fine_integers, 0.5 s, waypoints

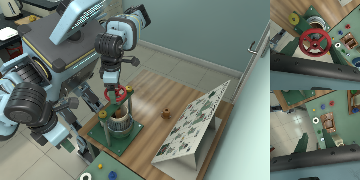R 474 -362 1073, 2 14 -99, 100 -8 1, 43. L 452 -97 1064, -1 0 -100, 52 -85 0, 88. Base. Camera 830 -473 1578, -43 58 -69, 82 58 -3
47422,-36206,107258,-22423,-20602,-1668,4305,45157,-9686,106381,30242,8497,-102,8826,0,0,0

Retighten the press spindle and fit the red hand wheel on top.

47420,-36189,107266,-22423,-20602,-1668,4305,45169,-9667,104828,30125,8705,-48,7859,-47,43,0
